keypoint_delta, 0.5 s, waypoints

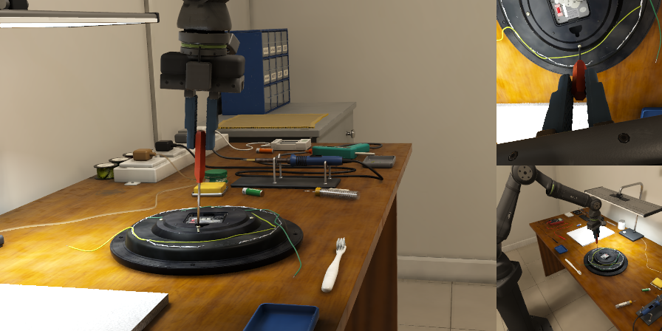R -74 149 984, -9 99 5, 99 9 -10, 15. Camera 326, -1 19 98, 100 5 0

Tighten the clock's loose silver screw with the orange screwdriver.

R499501499508501493490499507
